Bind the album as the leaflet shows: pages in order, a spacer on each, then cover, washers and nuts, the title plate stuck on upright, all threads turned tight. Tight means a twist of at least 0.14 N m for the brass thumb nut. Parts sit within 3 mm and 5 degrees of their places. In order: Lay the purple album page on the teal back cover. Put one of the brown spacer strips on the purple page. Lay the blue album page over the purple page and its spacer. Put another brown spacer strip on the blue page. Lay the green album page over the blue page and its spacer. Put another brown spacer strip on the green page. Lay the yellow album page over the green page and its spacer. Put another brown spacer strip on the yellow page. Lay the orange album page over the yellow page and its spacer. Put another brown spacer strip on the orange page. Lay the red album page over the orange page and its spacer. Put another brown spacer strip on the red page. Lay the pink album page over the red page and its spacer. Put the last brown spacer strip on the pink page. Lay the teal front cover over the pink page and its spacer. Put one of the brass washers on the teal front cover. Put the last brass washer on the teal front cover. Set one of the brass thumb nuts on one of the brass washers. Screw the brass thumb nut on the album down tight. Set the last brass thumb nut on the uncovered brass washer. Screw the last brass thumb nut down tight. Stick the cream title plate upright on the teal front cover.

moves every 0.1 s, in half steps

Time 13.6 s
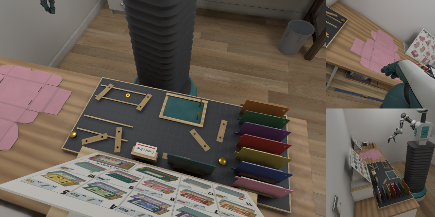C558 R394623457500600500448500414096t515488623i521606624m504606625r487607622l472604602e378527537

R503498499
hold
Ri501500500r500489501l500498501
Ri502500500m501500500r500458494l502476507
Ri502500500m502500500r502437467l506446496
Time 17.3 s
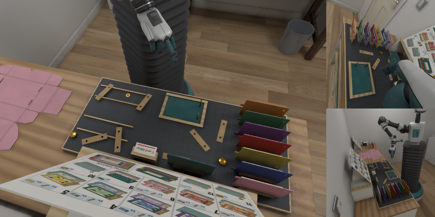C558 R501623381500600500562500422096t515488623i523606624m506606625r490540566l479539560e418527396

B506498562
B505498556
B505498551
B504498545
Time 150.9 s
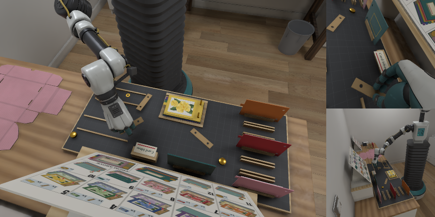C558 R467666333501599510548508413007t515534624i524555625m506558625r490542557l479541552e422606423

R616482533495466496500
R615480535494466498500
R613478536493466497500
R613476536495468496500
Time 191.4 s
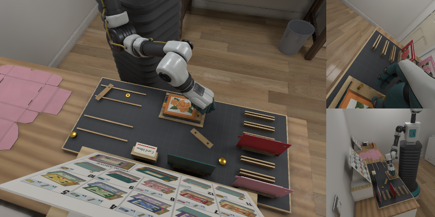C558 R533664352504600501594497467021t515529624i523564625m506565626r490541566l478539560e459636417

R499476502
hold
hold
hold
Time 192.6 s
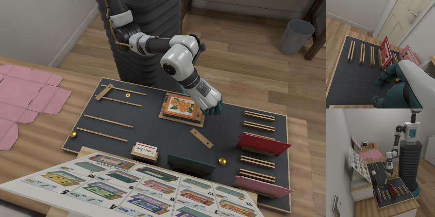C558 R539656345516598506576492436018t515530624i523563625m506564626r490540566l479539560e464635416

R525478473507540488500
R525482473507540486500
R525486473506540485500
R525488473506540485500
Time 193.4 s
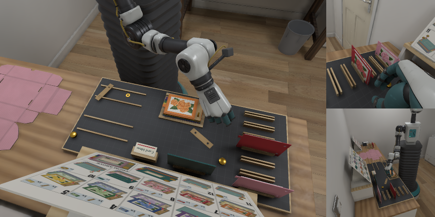C558 R549651333537593501530489405018t515530624i523563625m506564626r490540566l479539560e476632417

R527486474504540482500
R525488473504540482500
R526488471506540485500
R525494473506540485500
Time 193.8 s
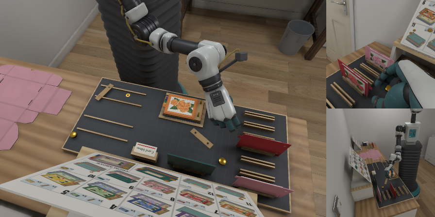C558 R555649327547588493503490401018t515530624i523563625m506564626r490540566l479539560e483629417

R526498476506538483500
R525504479506536483500
R522504481506532485500
R516504485504524489500
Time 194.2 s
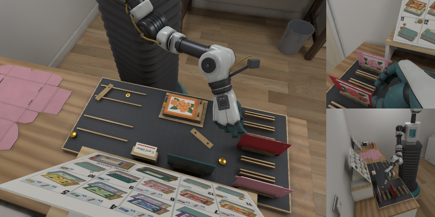C558 R560650321554583484476496403018t515530624i523563625m506564626r490540566l479539560e489624415

R508502495502514494500
hold
hold
hold
hold
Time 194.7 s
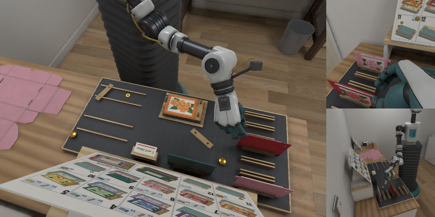C558 R561650320554582482472497404018t515530624i523563625m506564626r490540566l479539560e491623415

R506504502
R510512502498500499500
R517522500497500501500
R520526499
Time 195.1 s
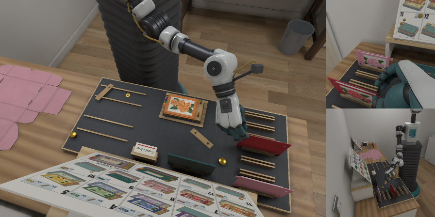C558 R563653320554582481472497404018t515530624i523563625m506564626r490540566l479539560e492622415

R523528496
R521528495498500499500
R518524496
R513520499
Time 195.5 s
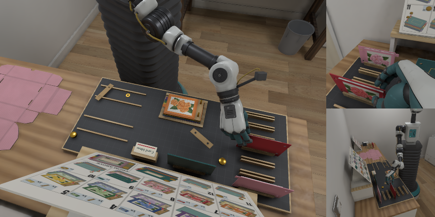C558 R567660319554582481472496404018t515530624i523563625m506564626r490540566l479539560e495619413

R508508501
hold
hold
hold
Rt500505500i500496500m500494500
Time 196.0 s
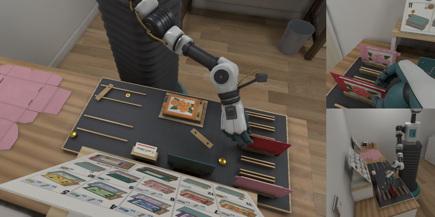C558 R568660319554582481472496404018t515530624i523563625m506564626r490540566l479539560e495618412

hold
Rt500505500i500495500m500494500
Rt500505500i500495500m500494500
Rt500505500i500495500m500494500
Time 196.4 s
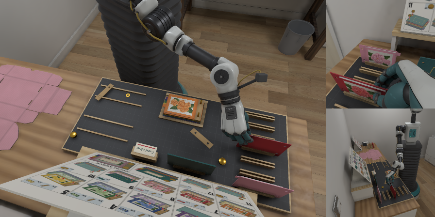C558 R568661319554582481472496404005t515537625i524557625m507556626r490540566l479539560e495618412

Rt500505500i500495500m500499499
Rt500501500i500495500
Rt500504498i500498499m499495498r500500499
Rt501508497i499497498m499493498r500500497l500500498
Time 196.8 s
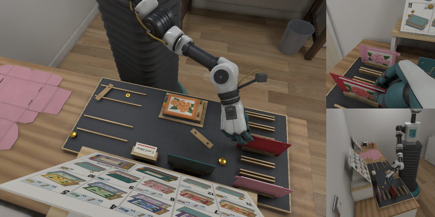C558 R568660318554582481472496404002t515538625i524555626m506555625r490540566l479539560e495618412

Rt501512495i498495497m499492497l500500497
Rt501512496r500500497
Rm500493497r500500497l501500497
Rr500500497
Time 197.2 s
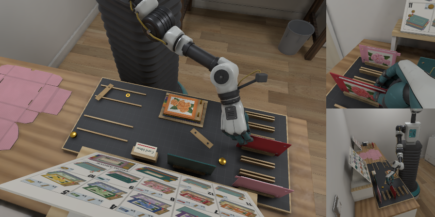C558 R568661318554582481472496404001t515539624i523555625m506554626r490540562l479539556e495618412

Rr500500497l501501498
Rr500501497l500500498
hold
Rt501510496r500501497l500500498
R499490504499500497500
R499482504498500493500t501509497m499494497r500501498l500501499
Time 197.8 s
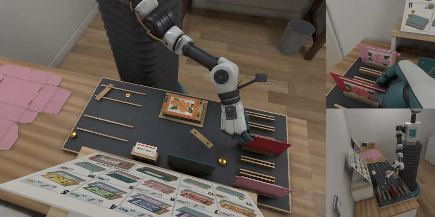C558 R568661318554582481472496404001t515539624i523555625m507554626r490541558l479540553e495618412

R499468504497500490500l500501499
R499452504497500490500r499501499
R497446503498500493500i500496499m500494498r499501499l500501499
R497454503m500495498
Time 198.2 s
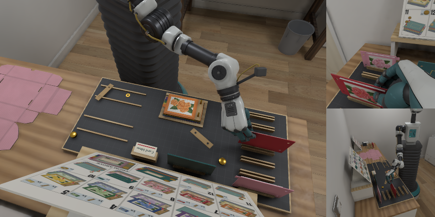C558 R568654319559578480472496404001t515538624i523555625m506554625r490542556l478541551e494620414

R500468500499500497500
hold
hold
hold
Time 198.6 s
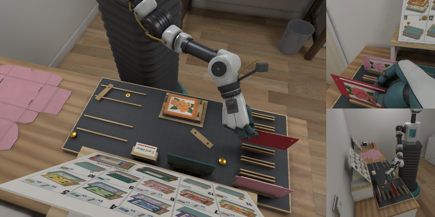C558 R568650318560578479472496404001t515538624i524555625m506554626r490542556l478541551e494620413

R499494504
hold
hold
R487496506507502498500
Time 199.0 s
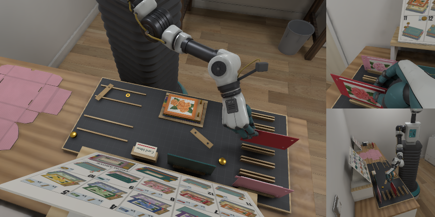C558 R568650319560577479472496404001t515538624i524555625m506554626r490542556l478541551e494620414

R472494511516504497500
R455492517527504495500
R448488525534502494500
R443488532540500491500
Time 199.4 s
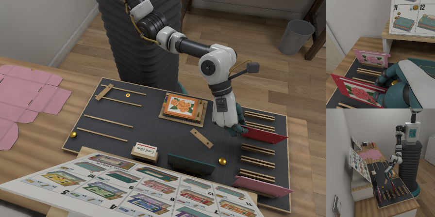C558 R559649322562578492470515406001t515538624i524555625m506554626r490542556l478541551e489623413

R445488533540498491500
R445490533540498491500
R444490530540498491500t500509497i498495498m500496499r500501500
R440490529540498491500
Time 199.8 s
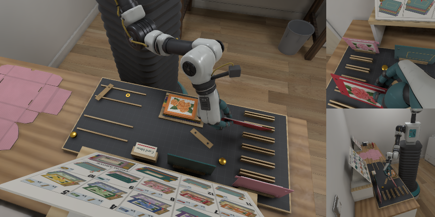C558 R550648328567574510472538412001t515538624i524554625m507554626r490543556l478541551e480626410

R438490528541498492500
R439492526541500492500
R440496524543502495500
R441500525543502495500
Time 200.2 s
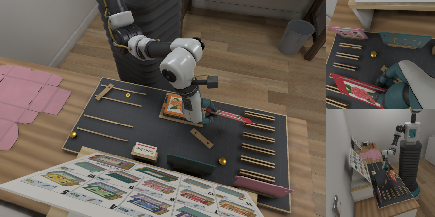C558 R537647335571563531475564428001t515538624i523554625m507554626r490543556l478541551e467627403

R443500526543500495500
R445504528541500494500
R446506529541500494500
R445510533541500492500
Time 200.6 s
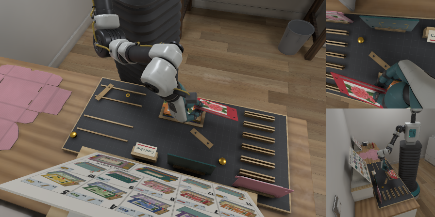C558 R527648341574550546478582447001t515538624i523554625m507554626r490543556l478541551e452625397

R446510531541500492500
R444514530541502492500
R442518530541502492500
R440524529541502492500
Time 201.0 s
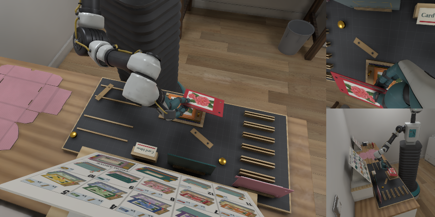C558 R517651347576531557482594472001t515538624i523554625m507554626r490543556l478541551e437621394

R441528527540500489500
R443532526540500489500
R446532525537500488500
R456528522531500490500
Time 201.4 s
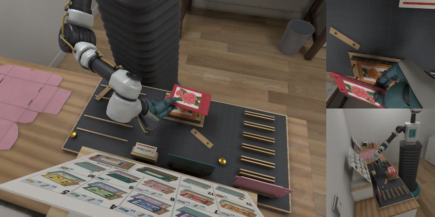C558 R506656352578510562490599497001t515538624i523554625m507554626r490543556l478541551e427617393

R468520518522500491500
R483510511513500494500
hold
hold
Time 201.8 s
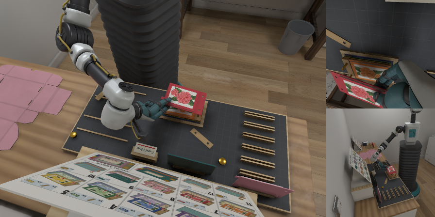C558 R503658354578502562493600505001t515538624i523554625m507554626r490543556l478541551e425617393

hold
R501502503497498501500t499509497i500496498
R501510503492496504500
R503516503488494504500
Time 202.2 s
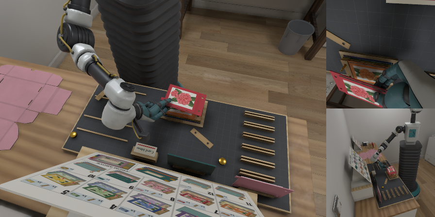C558 R503659354577504563492600503001t515538624i524554625m507554626r490543556l478541551e426617393

R503516503488494504500
R503514503490496503500
R502512501
R501510503
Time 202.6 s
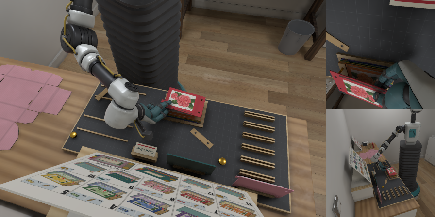C558 R503663354575510565490599497001t515538624i524554625m507554626r490543556l478541551e428619394

R501508503
R501506503
R501504503
hold
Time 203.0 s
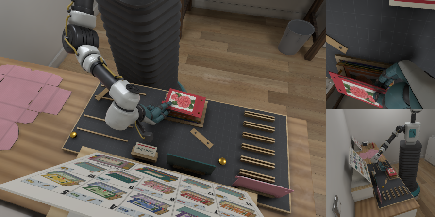C558 R503665354575510565490599497001t515538624i524554625m507554626r490543556l478541551e429620394

hold
Rm499495497
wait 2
R499494502
R499492502
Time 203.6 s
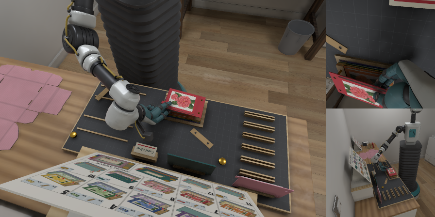C558 R503665354575510565490599497001t515538624i524554625m506554626r490543556l478541551e428620395

R501488503
R500486504
R500486506
R500488506
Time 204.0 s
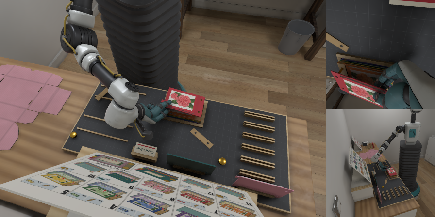C558 R503663354575510565490599496001t515538624i524554625m506554626r490543556l478541551e427619394

hold
hold
hold
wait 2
R501496503498500499500
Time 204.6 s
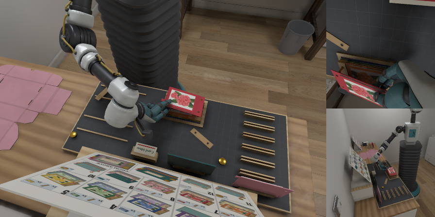C558 R503663354576510565490599497001t515538624i524554625m506554626r490543556l478541551e427619394

hold
hold
R499494502
R499492502
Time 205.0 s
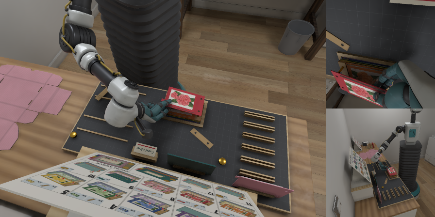C558 R503663354576510565490599496001t515538624i524554625m506554626r490543556l478541551e426619394

R501488503
R502486501
R502486501
R500488500
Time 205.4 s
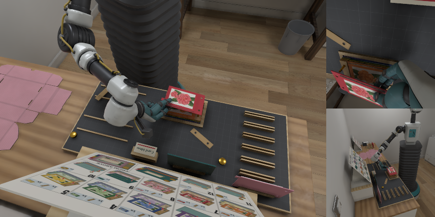C558 R503661354576510565491599496001t515538624i524554625m506554626r490543556l478541551e425618394

hold
hold
R501496503
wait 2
R502500501503500499500
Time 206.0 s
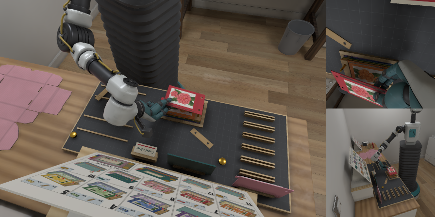C558 R503660354576510565490599496001t515538624i524554625m506554626r490543556l478541551e425618394

R502506501504500500500
R502510501507500498500
R500512500507500498500
R500510500
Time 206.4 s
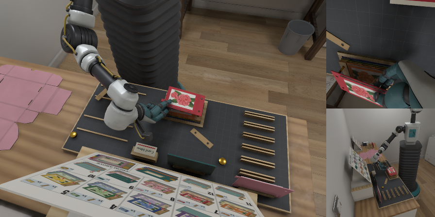C558 R503662354576506565492600500001t515538624i524554625m506554626r490543556l478541551e428619394

R502508501503502499500
R501506503
R499506502
R499504502
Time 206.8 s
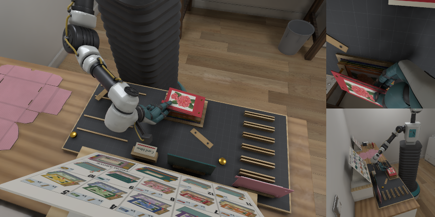C558 R503664354576505565492600501001t515538624i524554625m506554626r490543556l478541551e429619394

R501504503
hold
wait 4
R499498502
hold
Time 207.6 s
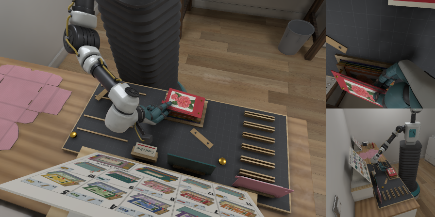C558 R503665354576505565492600501001t515538624i524554625m506553626r490543556l478541551e430620394

R499500502499498502500
R501500503498498506500
R503500503495498507500
hold
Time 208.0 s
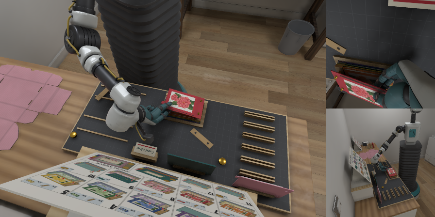C558 R503666354575509565489599499001t515538624i524554625m506553626r490543556l478541551e430620394

Rt501510497m500497499
hold
hold
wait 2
R501498503499500502500
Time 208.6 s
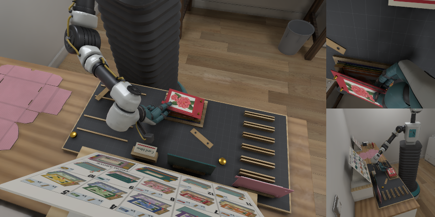C558 R503666354575510565488599499001t515538624i524554625m506553626r490543556l478541551e430620394

R504498501497500503500
R504500501496498505500
R504500501496498505500
hold
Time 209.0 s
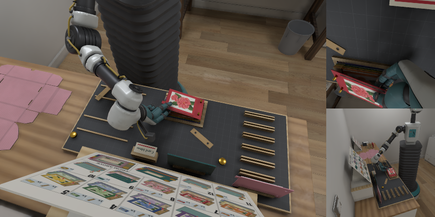C558 R503666354574513566486599497001t515538624i524554625m506553626r490543556l478541551e431620394

hold
hold
R501498503494500504500t500505498i499498499m500499499
R503496503489500511500t500501500i500500501m500501500
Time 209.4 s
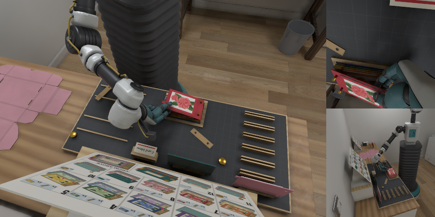C558 R503666354574515565484599495001t515537624i524554625m506553626r490543556l478541551e431621395

R503494503482500519500t500498500i500502500m500502500
R502494505478500524500t500496500i500504500m500504500
R497496507476500525500t500495500i500506500m500509500r500499502l500499501
R492496510478500526500t500497500i500505500m500508499r500500504l501497503
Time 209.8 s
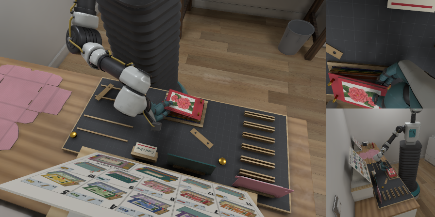C558 R503666354570537561468593481011t515533625i524560625m506557625r490542557l478541551e430622397

R485498511482500521500i500502500m500508499r500499504l501498505
R481498510485500516500m500506500r500497504
R474498512489500511500m500502500r500498504l500500502
R470496512493500508500m500498501r500499505l500500502
